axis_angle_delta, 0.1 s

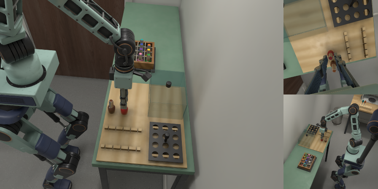R 434 -75 84, 1 0 -100, 0 -100 0, 27. Camera 482 -634 779, 2 65 -76, 100 5 7

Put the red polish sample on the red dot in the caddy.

position: 0.0 0.0 -0.3; rotation: -0.13 -0.97 -0.21 0.1
